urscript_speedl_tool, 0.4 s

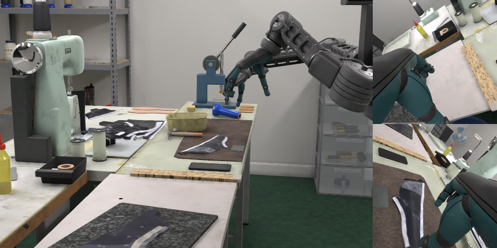R 200 400 2267, -16 97 -16, -69 -23 -69, 40, tips 15 9 125, 15 85 125, 6 44 74, -10 40 66. L 187 251 1607, 0 100 0, 100 0 1, 96, tips 15 12 123, 21 -106 124, 4 -106 125, -13 -107 122. Base. Camera 560, 0 21 98, 100 -1 0

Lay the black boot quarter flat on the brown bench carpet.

speedl(in_tool([0.021, 0.017, -0.055, 0.13, -0.05, 0.16]), a=5) # right
rq_move(148) # right
set_thumb([0.000, 0.000, 0.000]) # right
set_index([0.000, 0.000, 0.000]) # right
set_middle([0.000, 0.000, 0.000]) # right
set_ring([0.000, 0.000, 0.000]) # right
speedl(in_tool([0.000, 0.000, 0.000, 0.00, 0.00, 0.00]), a=5) # left
rq_move(0) # left
set_thumb([0.000, 0.000, 0.000]) # left
set_index([0.000, 0.000, 0.000]) # left
set_middle([0.000, 0.000, 0.000]) # left
set_ring([0.000, 0.000, 0.000]) # left
set_base([0.000, 0.000, 0.000])
